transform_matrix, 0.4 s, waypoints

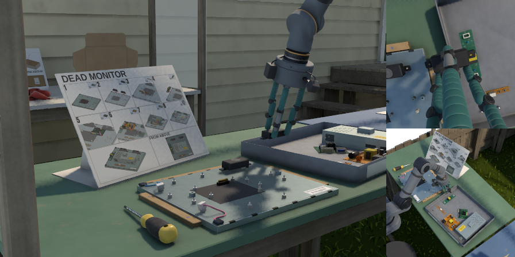R 641 45 102, 26 2 -96, 56 -82 13, 47. Base. Camera -257 973 362, 80 -57 -20, -58 -81 0
matrix: 0.785 0.560 0.264 0.641 0.576 -0.817 0.022 0.045 0.228 0.134 -0.964 0.102; gripper: 0.047
base: 0.000 0.000 0.000

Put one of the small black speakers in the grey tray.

matrix: 0.767 0.586 0.261 0.649 0.600 -0.800 0.031 -0.080 0.226 0.133 -0.965 0.093; gripper: 0.038
